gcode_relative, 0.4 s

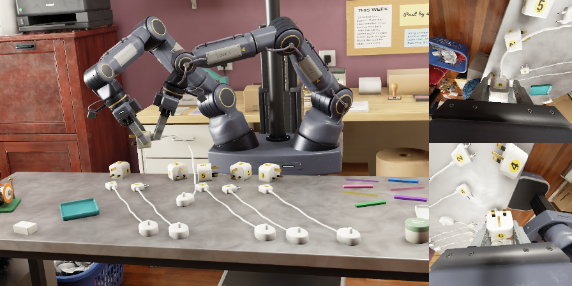R 448 -334 129, -15 47 -87, -95 -31 0, 49. L 435 -294 141, 13 -40 -91, 95 31 0, 56. Camera 1940 283 526, -93 -25 -26, -24 97 -7

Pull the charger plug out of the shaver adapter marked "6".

T1 G91 G1 X0.0 Y0.0 Z0.0 A0.0 B0.0 C0.0 S39.3
T2 G91 G1 X0.4 Y-1.8 Z-3.8
